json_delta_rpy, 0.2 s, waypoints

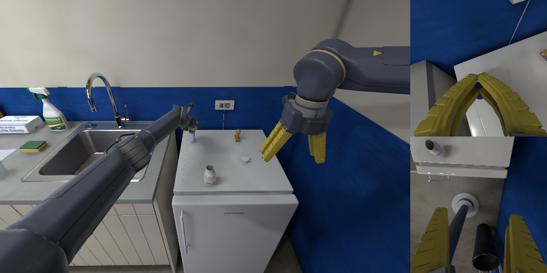R 506 -146 328, 0 0 -100, 14 -99 0, 110. L 968 258 101, 72 -7 -69, -10 -100 0, 0. Camera 105 16 653, 81 15 -57, 19 -98 0

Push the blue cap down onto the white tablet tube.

{"right": {"position": {"x": 1.1, "y": 0.3, "z": -0.5}, "rotation": {"roll": 0.0, "pitch": 0.1, "yaw": 0.0}}, "left": {"position": {"x": -0.4, "y": -0.3, "z": 3.6}, "rotation": {"roll": -0.1, "pitch": 0.2, "yaw": 0.1}}}
